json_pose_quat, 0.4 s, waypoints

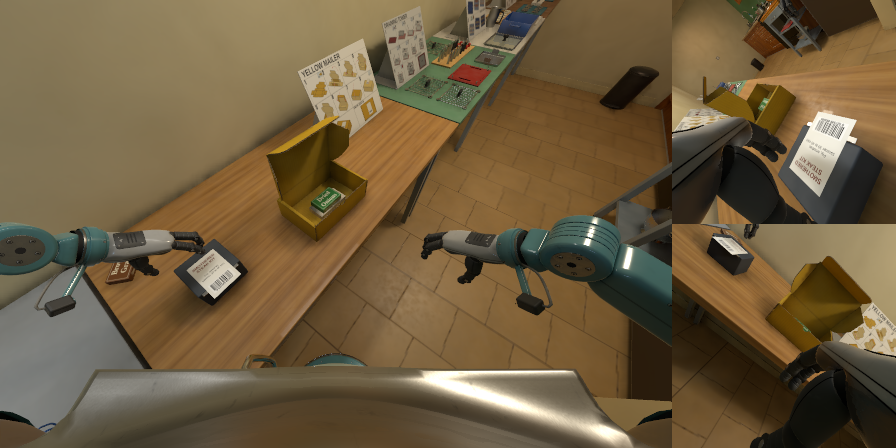R 338 -240 134, 0 1 -100, 70 71 1, 71, tips 15 4 125, 21 90 125, 4 89 126. L 354 359 131, 15 7 -99, -56 83 -3, 86, tips 15 3 124, 21 -97 126, 4 -97 125. Base. Head 0 55. Camera 127 0 592, 58 0 -82, 0 -100 0
{"right": {"position": [0.338, -0.240, 0.134], "rotation": [0.000, 0.380, 0.925, 0.004], "gripper": 0.071, "thumb": [0.015, 0.004, 0.125], "index": [0.021, 0.090, 0.125], "middle": [0.004, 0.089, 0.126]}, "left": {"position": [0.354, 0.359, 0.131], "rotation": [0.083, -0.291, 0.953, 0.010], "gripper": 0.086, "thumb": [0.015, 0.003, 0.124], "index": [0.021, -0.097, 0.126], "middle": [0.004, -0.097, 0.125]}, "base": [0.000, 0.000, 0.000], "head": [-0.001, 0.956]}

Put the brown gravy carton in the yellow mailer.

{"right": {"gripper": 0.072, "thumb": [0.015, 0.003, 0.125], "middle": [0.004, 0.090, 0.126]}, "left": {"position": [0.378, 0.518, 0.131], "rotation": [0.205, -0.160, 0.965, 0.022], "thumb": [0.015, 0.003, 0.125]}}
